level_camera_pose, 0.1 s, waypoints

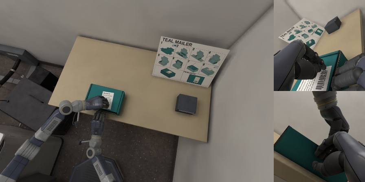R -246 989 169, 10 50 86, 5 -87 49, 13, tips 15 33 124, 21 61 125, 4 61 125, -13 61 121, -27 64 109. L -189 933 207, 46 88 11, -86 47 -22, 0, tips 15 -58 117, 22 -45 123, 6 -48 124, -13 -51 122, -27 -52 110. Base. Camera 1883, 0 95 32, 100 0 0
R439747292510550586505413549013t500500500i500500500m500500500r500500500l500500500 L453733302546588511414547478000t500500500i500500500m500500500r500500500l500500500 B500500500

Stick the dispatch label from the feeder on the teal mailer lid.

R439746284510550586505413549018t500497500i500503500m500503500r500503500l500503500 L443723305546588511414547479000t501511503i499496500m499495500r500494500l499494500
